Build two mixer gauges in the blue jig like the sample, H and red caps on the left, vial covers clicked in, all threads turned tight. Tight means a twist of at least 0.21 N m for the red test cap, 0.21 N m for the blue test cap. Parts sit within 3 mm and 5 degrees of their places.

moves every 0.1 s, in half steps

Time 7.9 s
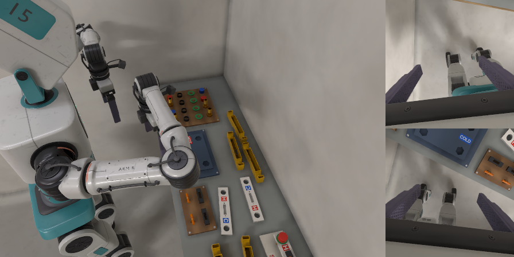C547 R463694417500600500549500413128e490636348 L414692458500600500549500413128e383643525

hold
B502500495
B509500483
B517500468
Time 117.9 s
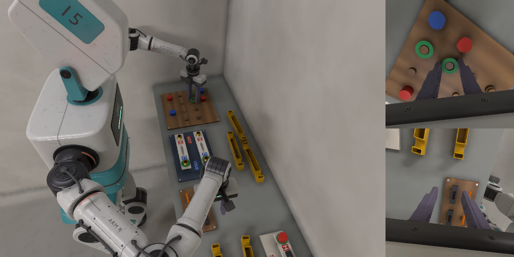C547 R514723360500600500402500479053e480648294 L498743535500600500581500442037e425656540

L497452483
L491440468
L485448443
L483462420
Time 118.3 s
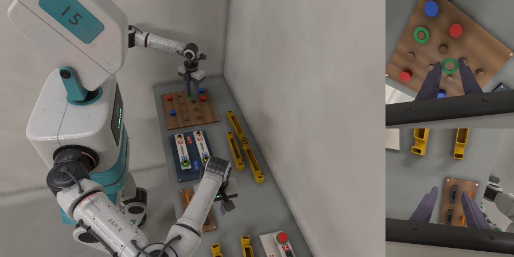C547 R514723360500600500402500479053e480648294 L495732525501600500581500442038e423653541

L478480399
L475494384
L472500378
L472502378
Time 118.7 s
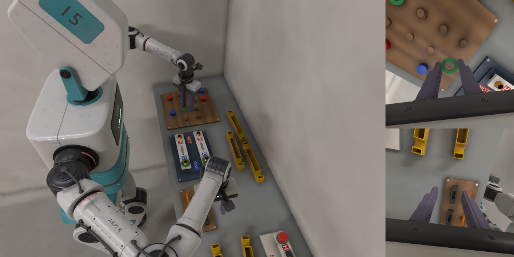C547 R514723360500600500402500479053e480648294 L490730499501600501581500442037e426654540

L472504378e551512484
L472504380
L474508388
L476512401
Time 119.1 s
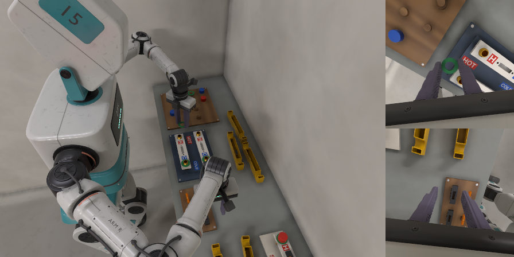C547 R514723360500600500402500479053e480648294 L484731473500600501581500442037e439658535

L481512420
L486512441
L492508464
L497504483
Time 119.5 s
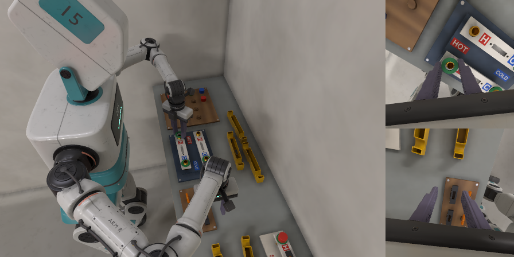C547 R514723360500600500402500478053e480648294 L481733462500600500581500442037e448663530

L499502494
hold
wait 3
L502502502
L502506502
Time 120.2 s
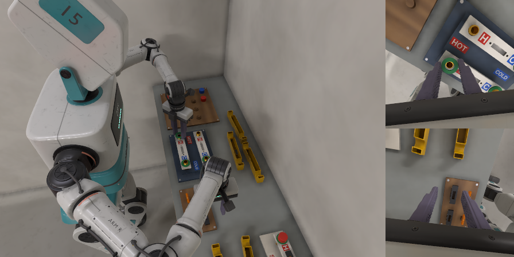C547 R514723360500600500402500479053e480648294 L481734462500600500581500442037e448663529

L500510500
L500512500
L500510500
L500510500
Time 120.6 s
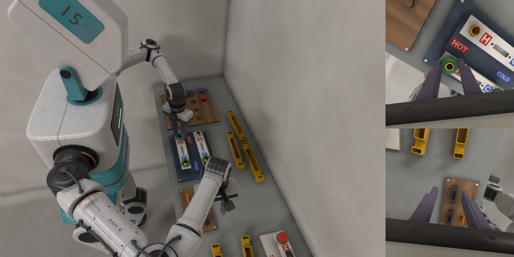C547 R514723360500600500402500479053e480648294 L481736462500600500581500442037e448664529

L500510500
L500506500
L500502498500500500512
hold
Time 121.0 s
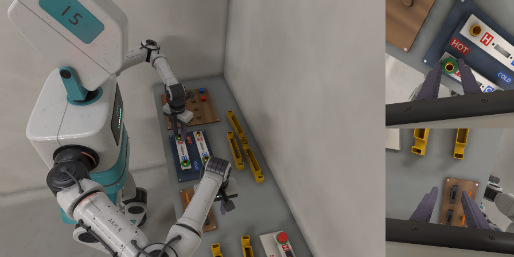C547 R514723360500600500402500479053e480648294 L481738462500600500581500442037e448665529

L500500500
hold
hold
hold
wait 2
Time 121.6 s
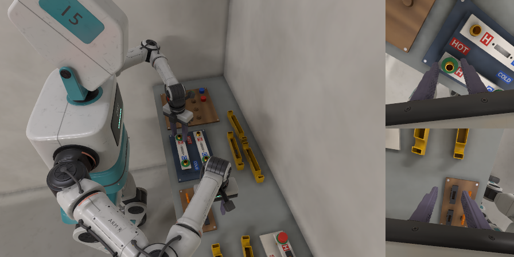C547 R514723360500600500402500479053e480648294 L481738462500600500581500442049e448665529

L500486502
L501472504
L503466521
L505470543
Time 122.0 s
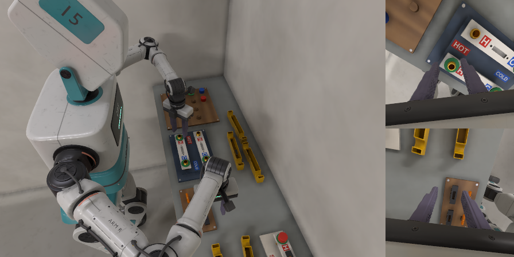C547 R514723360500600500402500479053e480648294 L482732465500600500581500442049e447662530

L510480571
L514494596
L519500617
L519500629
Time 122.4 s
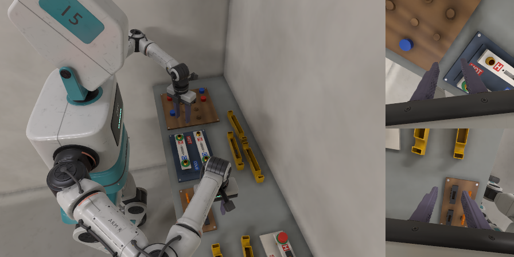C547 R514723360500600500402500479053e480648294 L485730488500600500581500442049e432657538

L520500635
L520500635
L520500633
L520502633
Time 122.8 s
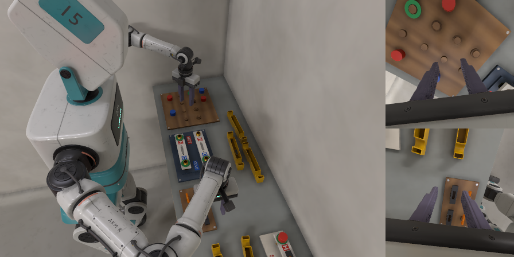C547 R514723360500600500402500479053e480648294 L490730518500600499581500442049e420652541

L519506631
L520510625
L516512608e510498500
L514514586e514498498
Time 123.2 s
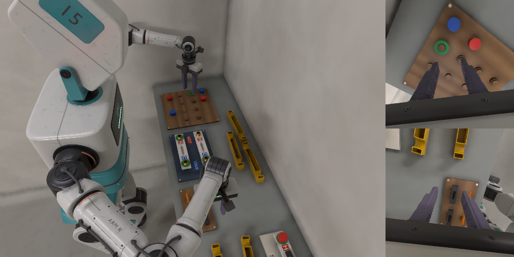C547 R514723360500600500402500479053e480648294 L493732544500600499582500442049e419652541

L511510557
L507508534
L504504515
hold
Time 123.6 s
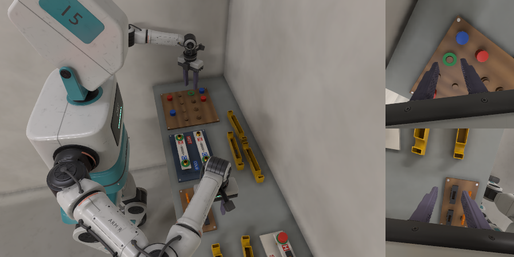C547 R514723360500600500402500479053e480648294 L494734550500600500581500442049e421652541

hold
hold
hold
L500508500
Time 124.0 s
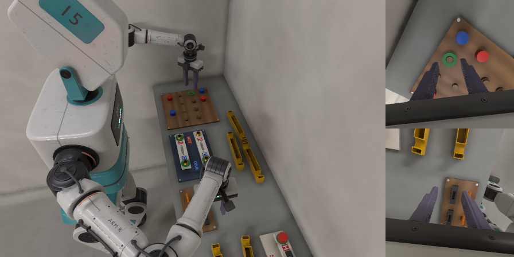C547 R514723360500600500402500479053e480648294 L494734550500600500581500442049e421652541

L500520500
L500534500
L500544500
L500538500
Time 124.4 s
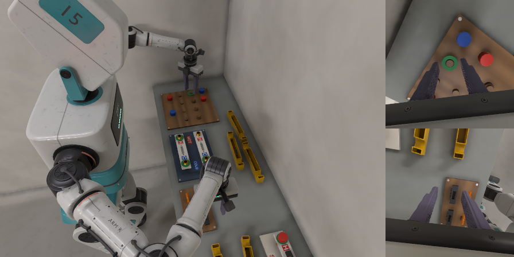C547 R514723360500600500402500479053e480648294 L494742550500600500581500442049e422654541

L500524500
L500514500
L500510500
hold
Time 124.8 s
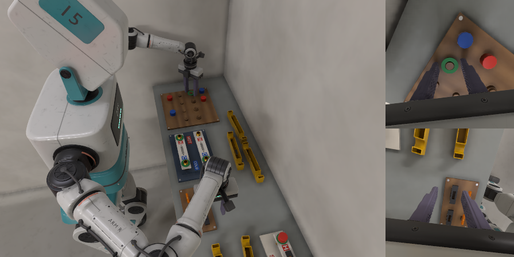C547 R514723360500600500402500479053e480648294 L494745550500600500581500442049e423655540

L500502500
L500500500500500500460
L500500500500500500460
L502500500500500500460
hold
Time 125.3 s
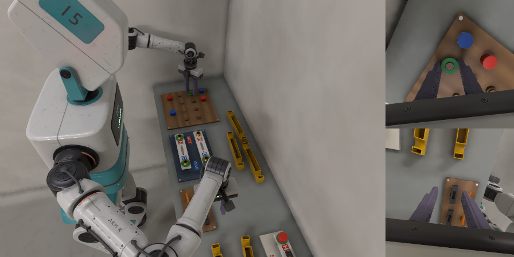C547 R514723360500600500402500479053e480648294 L494745550500600500581500442037e423655540

L500500500500500500490
L500500500500500500490
L500500500500500500490
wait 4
L500486500
L500472498
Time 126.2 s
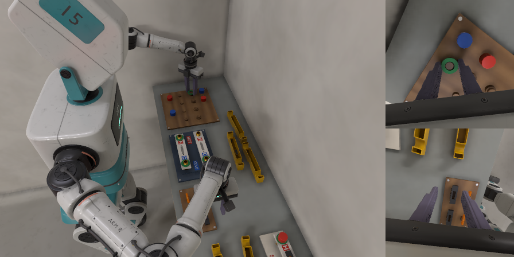C547 R514723360500600500402500479053e480648294 L494743550500600500581500442037e423655540

L500452488
L502440474
L504444450
L506460426
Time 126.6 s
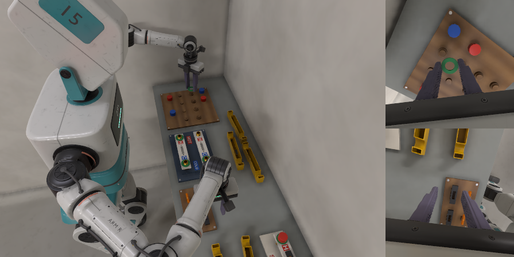C547 R514723360500600500402500479053e480648294 L495731542500600500581500442037e421652541

L510478402
L513492385
L512500378
L513502376e544508489
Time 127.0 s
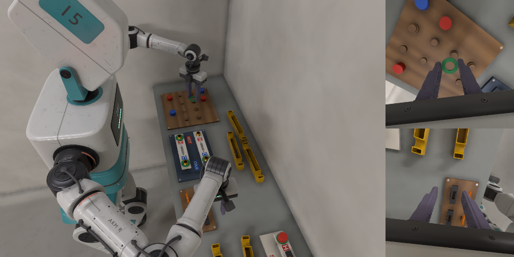C547 R514723360500600500402500479053e480648294 L498729516500600501581500442037e426654540

L513500374e553510485
L513500374e563514478
L511506376e570516471
L512508378
